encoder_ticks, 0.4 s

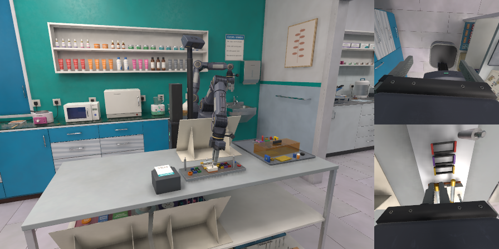R joints 99 38 -8 73 3 47 -108, -89 -712 61, -14 -1 -99, 7 -100 0, 11. L joints -19 14 4 87 -19 87 26, 419 151 385, 0 0 -100, 0 -100 0, 110. Torso joints 574. Base. Camera -527 -1747 537, 25 94 -23, 97 -26 -1
3171,2482,1954,2884,2080,2580,815,11,1828,2208,2095,3038,1828,3043,2341,110,574,0,0,2048

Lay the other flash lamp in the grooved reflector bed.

3170,2492,1955,2881,2080,2573,817,7,1827,2208,2095,3038,1828,3043,2341,110,574,0,0,2048
